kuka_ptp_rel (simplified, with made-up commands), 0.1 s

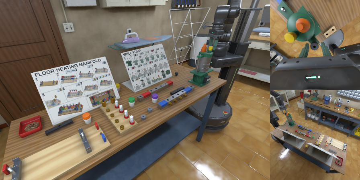R joints -48 21 98 0 61 60, 377 255 1041, 0 0 -100, -21 -98 0, 43. Torso joints 485. Base. Camera 1131 1086 1297, -16 -84 -52, -98 21 -4

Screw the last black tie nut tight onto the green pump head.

PTP_REL {A1 0.50, A2 -0.74, A3 -1.20, A4 -0.01, A5 2.01, A6 -3.02}
